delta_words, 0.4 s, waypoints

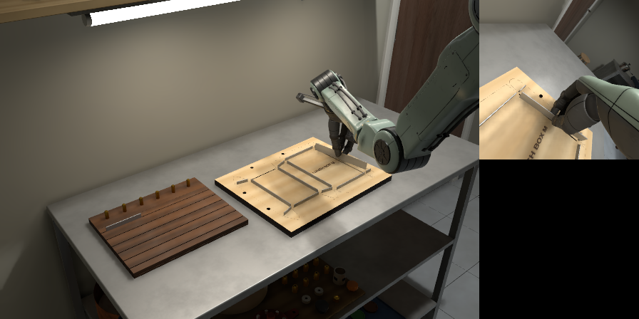R 309 743 1329, -1 99 -12, 74 9 67, 0, tips 19 47 148, 31 64 149, 8 64 150, -13 52 67. Camera 798, 0 50 86, 100 1 0

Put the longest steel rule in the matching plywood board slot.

R right 1 down 2 away 1 cw 3t501509497i499496499m500496498r500500500
